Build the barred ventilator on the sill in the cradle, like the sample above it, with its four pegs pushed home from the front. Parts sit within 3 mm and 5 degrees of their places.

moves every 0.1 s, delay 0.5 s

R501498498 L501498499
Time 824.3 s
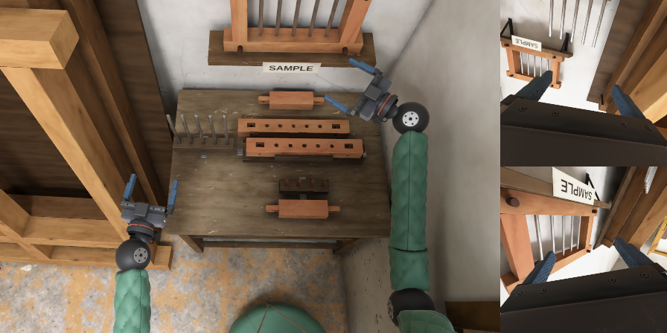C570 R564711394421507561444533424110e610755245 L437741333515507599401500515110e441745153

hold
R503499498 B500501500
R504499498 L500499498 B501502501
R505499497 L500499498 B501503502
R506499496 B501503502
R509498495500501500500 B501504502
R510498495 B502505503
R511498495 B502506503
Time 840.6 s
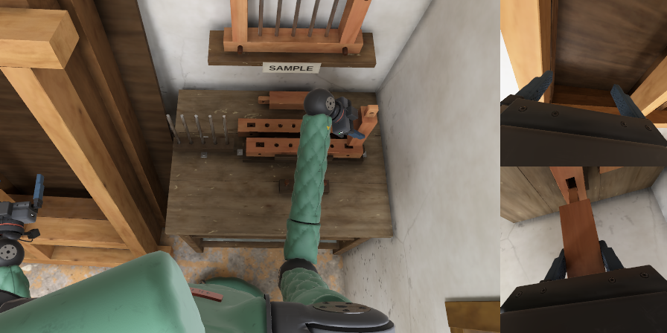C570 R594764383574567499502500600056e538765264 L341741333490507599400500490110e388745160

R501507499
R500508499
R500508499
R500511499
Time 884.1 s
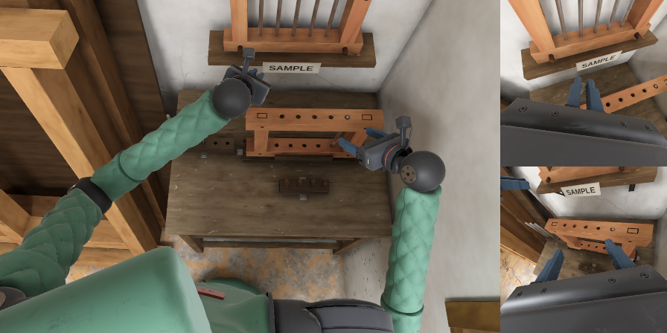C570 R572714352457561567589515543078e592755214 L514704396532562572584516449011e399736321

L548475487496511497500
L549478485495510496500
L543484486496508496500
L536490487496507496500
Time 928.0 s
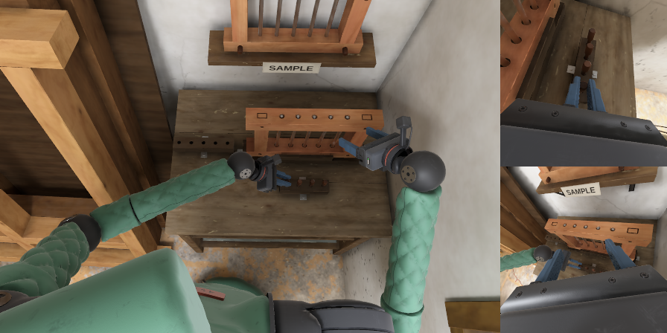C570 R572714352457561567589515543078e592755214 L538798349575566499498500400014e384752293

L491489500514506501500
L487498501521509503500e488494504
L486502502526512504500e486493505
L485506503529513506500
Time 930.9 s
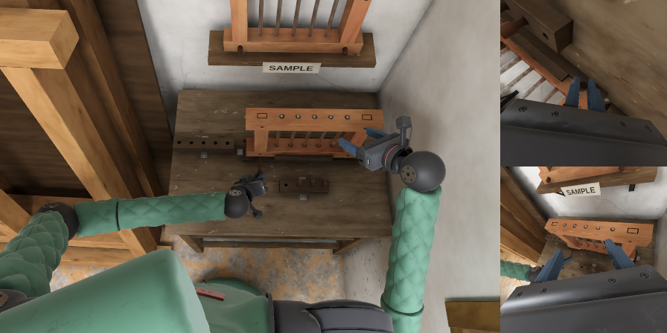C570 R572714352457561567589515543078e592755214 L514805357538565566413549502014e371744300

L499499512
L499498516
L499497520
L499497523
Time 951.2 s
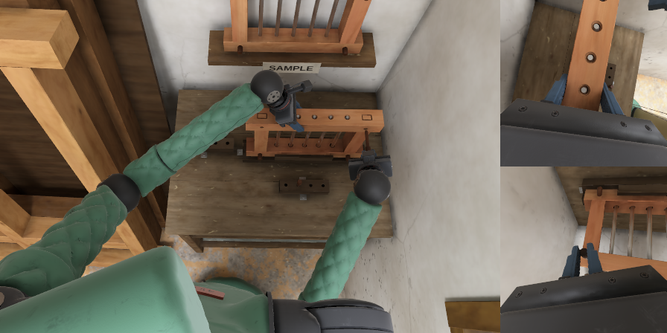C570 R593752357525567570406534501014e531768214 L544752384552585499498500400056e413739318

R499498513e505502518
R499498518e506502522 L499499498
R499499521e505502525
R499500524e504502527
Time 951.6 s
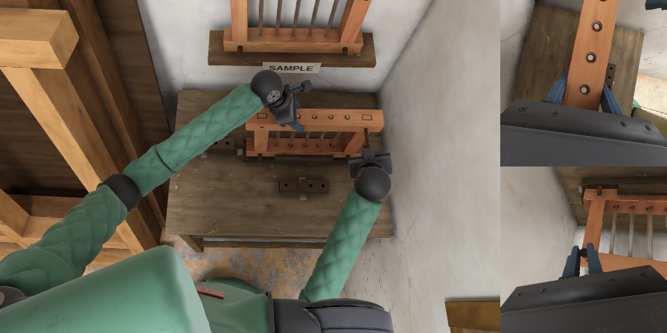C570 R593752359524568570406534500014e532768216 L544752383552585499498500400056e413739318

R499500525e504501527
R499499524e504500526
R499499521e503500523
R499499516e503500519
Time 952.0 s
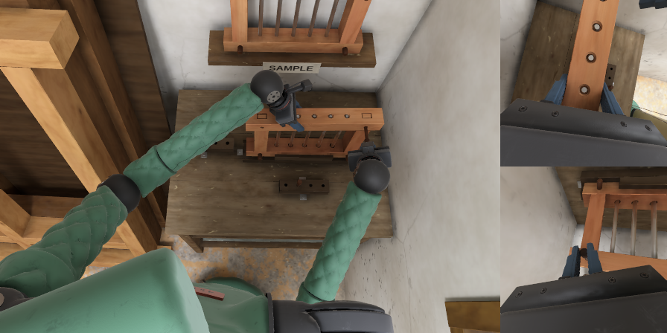C570 R594752365524568569406534500014e533769223 L544752384552585500500500400056e413739318

R499498511
hold
hold
R498499501
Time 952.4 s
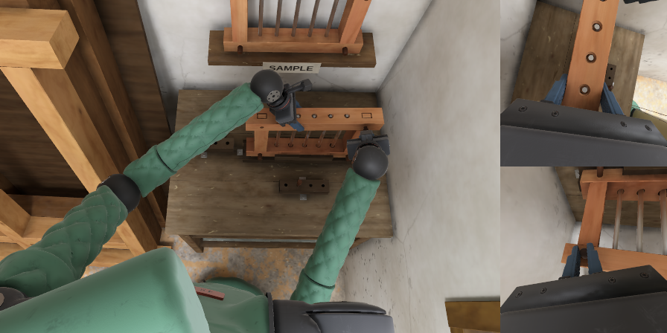C570 R594752373524568569406534500014e535769231 L544752384552585500500499400056e413739318

R498499497
R498499495
R499499495501500500522
hold
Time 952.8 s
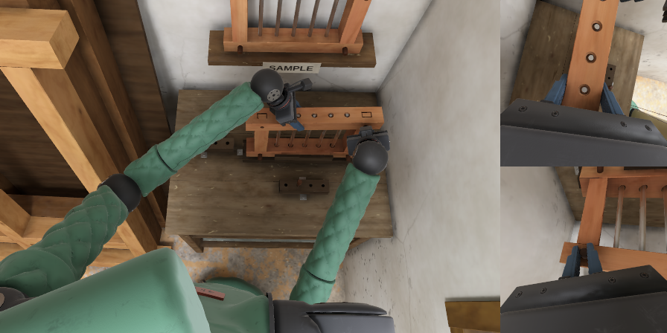C570 R594752375524568569406534500014e535769233 L544752384552585499501498400056e413739318

hold
hold
hold
hold
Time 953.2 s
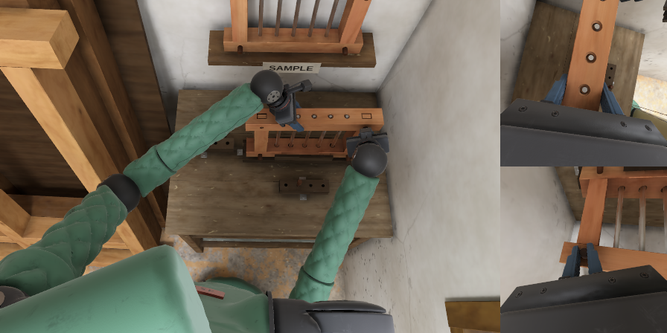C570 R594752373525568569406534501014e534769230 L544752384552585500499500400056e413739318

R499498490
R497499481500499500500e503500487
R491503477499496503500e506499480
R483509478498491506500e509498480
R470519482496483510500e517498478
R459527485495477513500e525497478
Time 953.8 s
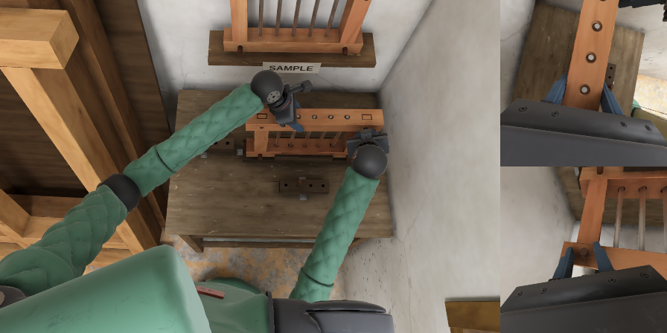C570 R594752373525567570406534500036e533769229 L544752384552585500499500400056e413739318

R454532485495473514500e529496479
R454533483496471513500
R456534481496471511500
R458534479497472508500
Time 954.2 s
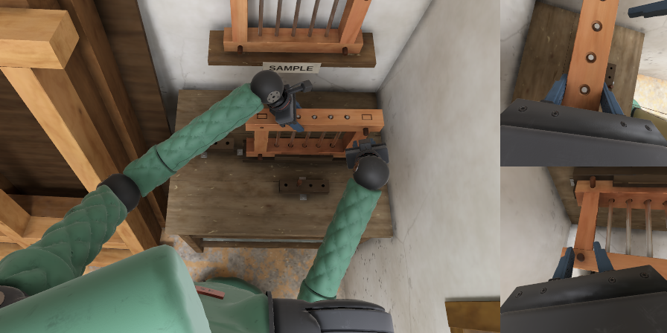C570 R586757363508571570404525486036e537768217 L544752383552585500499500400056e413739318

R460535479498473506500
R462536479499476504500
R468535485499482502500
R476532492499488500500
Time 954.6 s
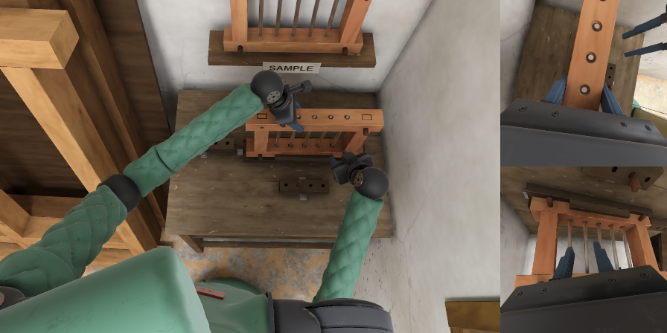C570 R569770357472573562413508451036e548766207 L544752383552585500499500400056e413739318

R484525498
R490518501500498500500
R494511502
R496507501
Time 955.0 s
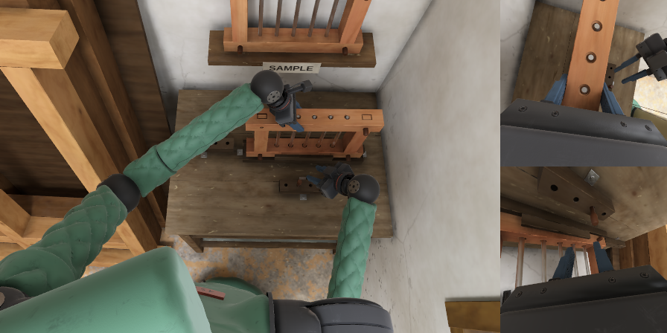C570 R552786349446572545436500423036e555764202 L544752384552585499499500400056e413739318

hold
R499499500
hold
hold
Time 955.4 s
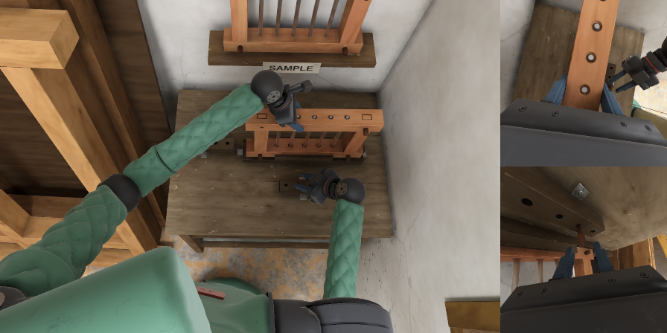C570 R546797349443572540443500418036e554764203 L544752384552585499499500400056e413739318

R499499499500500500464
hold
hold
hold
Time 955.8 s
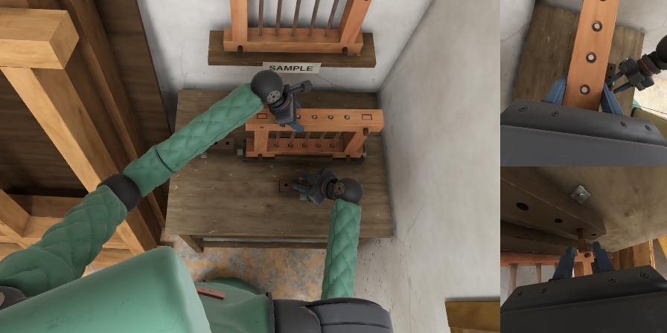C570 R546798350443572540443500418036e554765203 L544752384552585499499500400056e413739318

hold
hold
R499489499
R499479499
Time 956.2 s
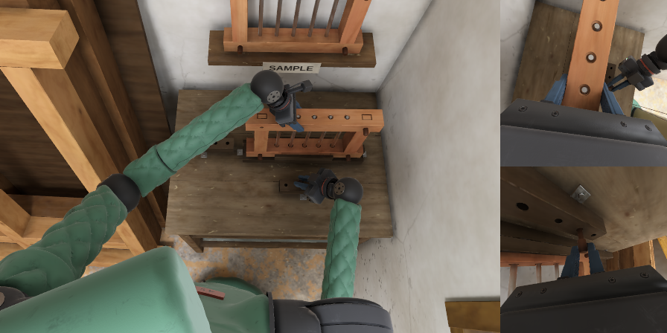C570 R545798350443572540443500418014e554765203 L544752384552585499499500400056e413739318

R499471499501499499500
R498467499503497498500
R494469500508491494500
R489474501513484490500
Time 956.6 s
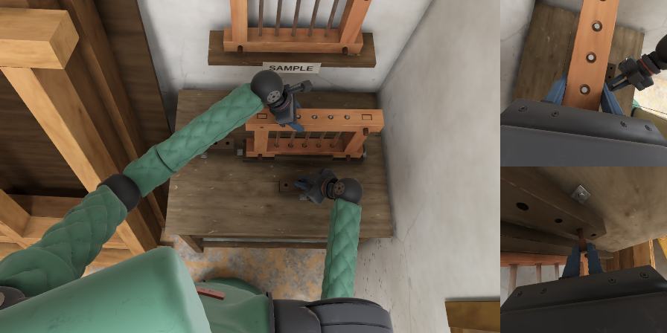C570 R545797350443572540443500418014e554765203 L544752384552585499499500400056e413739318

R486477501516480488500
R486480501519478486500
R486484501519478485500
R486486502519478485500
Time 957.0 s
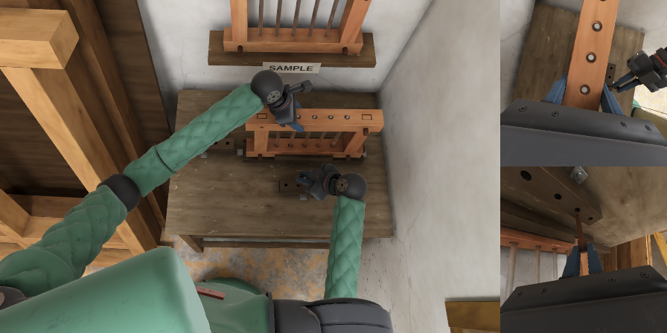C570 R544784350444572540449508415014e558764204 L544752384552585499499500400056e413739318

R486488502520478484500
R486489502520479483500
R486490502520480483500
R485489502520481482500
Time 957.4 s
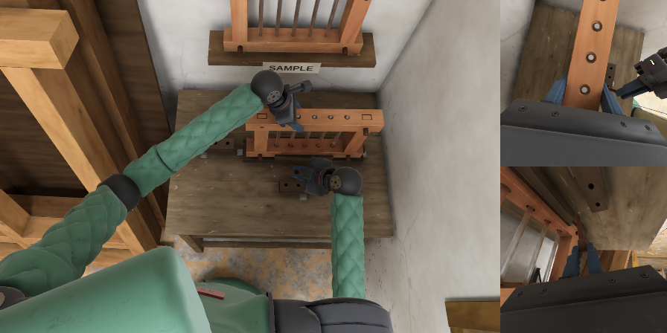C570 R538775351447574542487542410014e570761204 L544752384552585499499500400056e413739318

R484488501520482481500
R483487501519482480500
R482485500519483479500
R480482499519484479500
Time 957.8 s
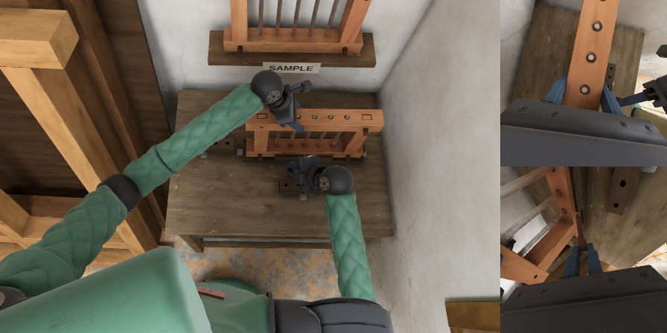C570 R532771352452574548528565429014e582757205 L544752384552585499499500400056e413739318

R478478498518485478500
R478476498517486477500
R478476498515488478500
R481478500513490481500
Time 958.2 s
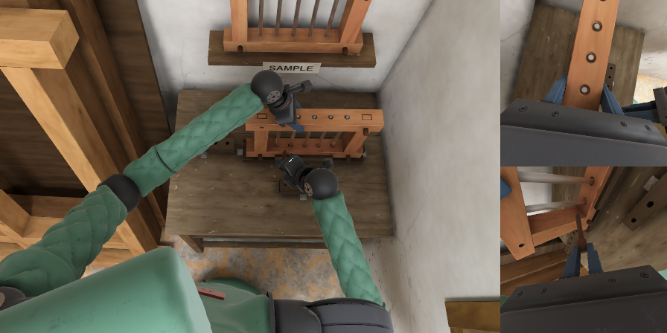C570 R526766353460572557561567457014e592754207 L544752384552585499499500400056e413739318

R485482503510492485500
R490489506505495491500
R494493507503498496500
R498497506
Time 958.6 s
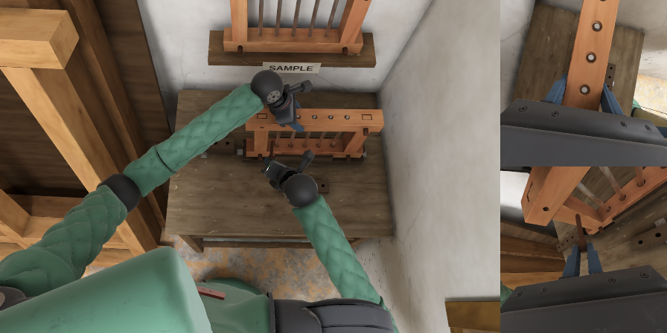C570 R517757353472569567587548487014e595753212 L544752384552585499499500400056e413739318

R499499503500500500500
R499499501
hold
hold
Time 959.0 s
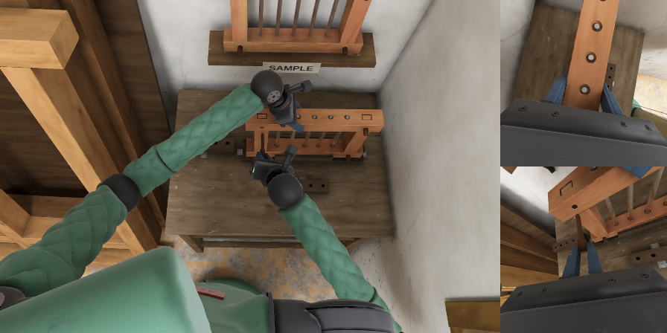C570 R512752355477566572594534499014e595754218 L544752384552585499499500400056e413739318

hold
hold
hold
R498499498
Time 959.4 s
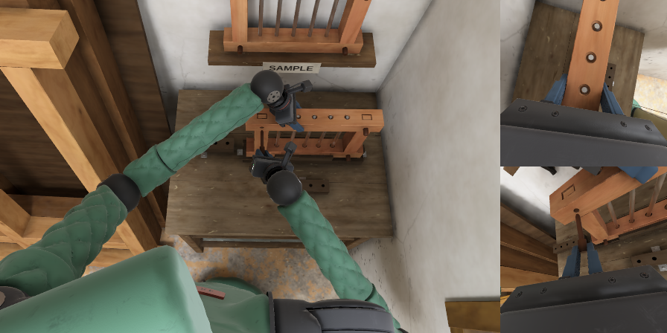C570 R512752357477566572594534499014e595754220 L544752384552585499499500400056e413739318

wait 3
R499499501500501499500
R499499503501501499500
R499499504
R499499505
R499499506
R499499509
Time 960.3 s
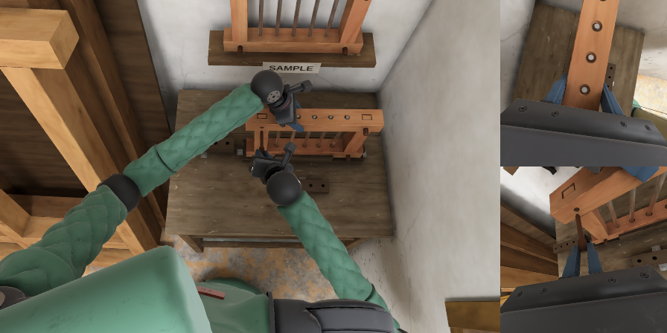C570 R512752357477566572594534499014e594754220 L544752384552585499499500400056e413739318

R499498513
R499498517
R499499521500501500500e497502525
R499499523
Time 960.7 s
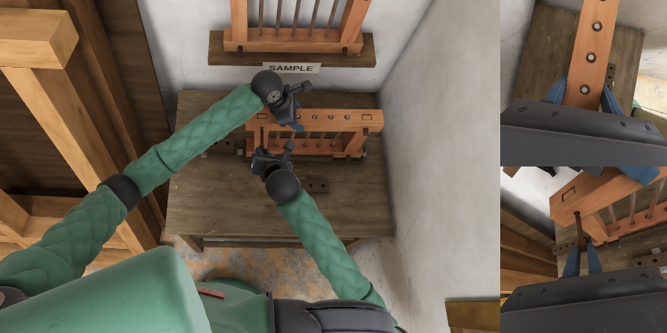C570 R512752360478566572594534498014e593755222 L544752384552585499499500400056e413739318

R499499523
R500499522
R499499520
R499499516
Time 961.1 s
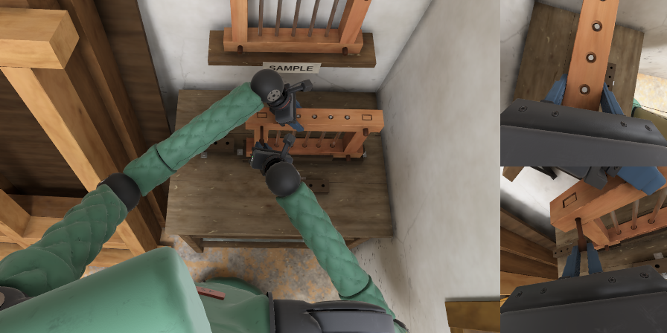C570 R512752365478566572594534499014e593756228 L544752384552585499497500400056e413739319

R500499510
hold
hold
R500500503
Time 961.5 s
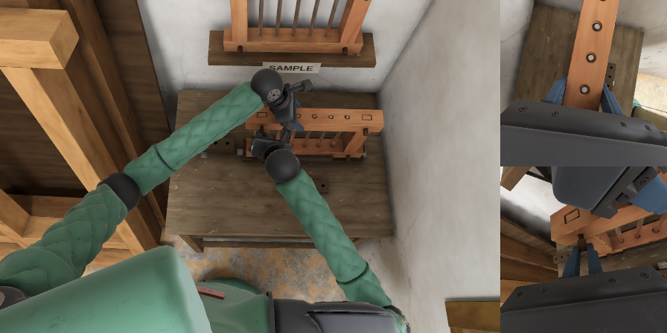C570 R512752374478566572594534498014e591756236 L544752384552585499497500400056e413739319

R500499499
R500499496
R500499496501500500522 L499499496500498499522
R500498497
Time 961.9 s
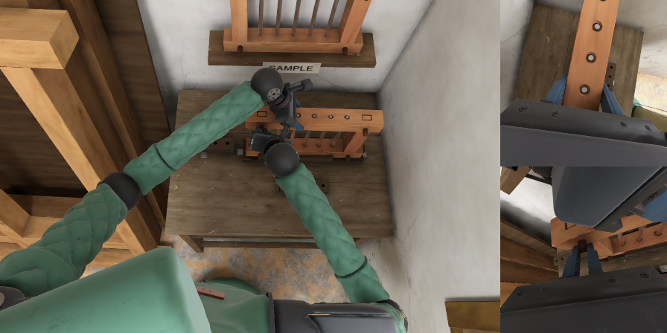C570 R512752375478566571594534498014e591756237 L544752384552585498496500400056e413738319

hold
hold
R498499498 L499499499500500500500
hold
